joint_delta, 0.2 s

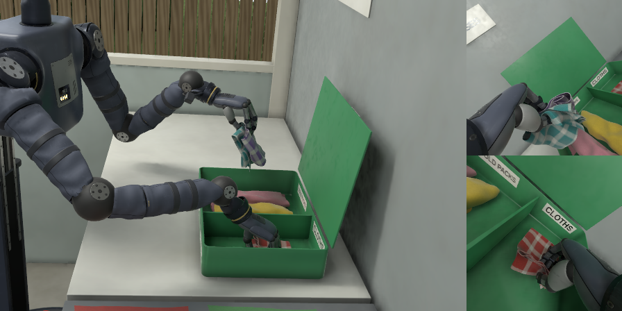R joints 49 16 -59 66 28 -52 33, 669 -72 20, 4 1 -100, 97 25 4, 15, tips 15 32 124, 21 61 125, 4 63 125, -12 58 122, -28 60 110. L joints 14 22 -4 124 16 -68 12, 573 240 237, 50 -5 -87, -86 8 -50, 3, tips 16 -33 126, 22 -52 126, 3 -51 126, -13 -49 122, -28 -49 110. Torso joints 746. Base. Camera 746 -1334 832, -12 91 -39, 98 17 8

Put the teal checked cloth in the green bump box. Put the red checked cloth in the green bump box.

R501496499490503503496509t500493501i500507501m500506501r499508501l499508501 L501500499499500500500497t501475491i498513495m501506497r500501499l500499500 B500500500
